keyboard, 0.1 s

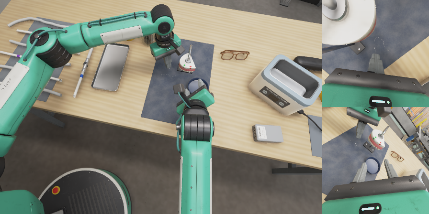R 126 531 285, 13 52 84, 69 -66 30, 50. L 43 612 439, 15 98 -12, -90 8 -43, 0. Camera 1461, 2 93 37, 100 -2 0

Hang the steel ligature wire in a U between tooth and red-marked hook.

L> a4 r5 s1
